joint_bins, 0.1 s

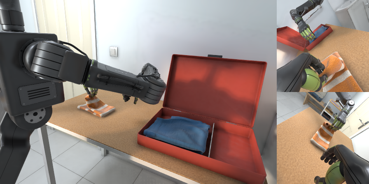R joints 67 34 -69 78 101 -73 -59, 508 -101 138, 0 0 -100, -10 100 0, 48, tips 15 16 124, 21 78 125, 4 79 125, -13 79 122, -27 81 110. L joints 53 58 -66 87 120 -59 -74, 465 227 101, 3 -22 -98, -13 97 -22, 4, tips 16 -42 121, 21 -62 126, 3 -61 125, -13 -55 122, -28 -57 110. Torso joints 467. Base. Camera -167 -682 501, 75 58 -33, 62 -78 4

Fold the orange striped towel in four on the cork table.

127 127 128 129 127 129 129 128 128 128 128 128 128 128 128 128 128 128 128 128 128 128 128 126 128 129 126 129 128 125 0 128 128 128 128 128 128 128 128 128 128 128 128 128 128 128 128 128 128 128
